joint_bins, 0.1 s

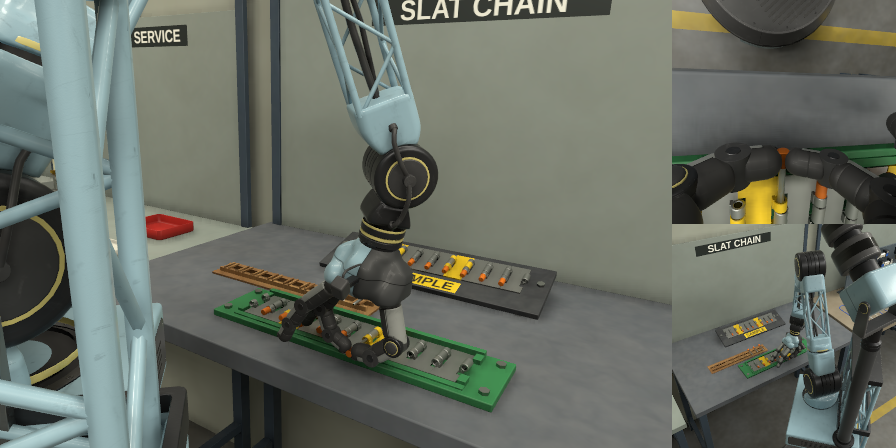R joints 58 24 -9 135 27 31 -138, 271 -359 21, 11 17 -98, 68 70 21, 2, tips 0 -14 158, 30 96 176, 0 11 160, -30 100 174. Torso joints 504. Camera -375 -205 394, 95 -19 -26, -19 -98 2

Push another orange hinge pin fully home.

127 129 128 125 128 129 130 0 128 128 128 128 128 128 128 128 128 128 128 128 128
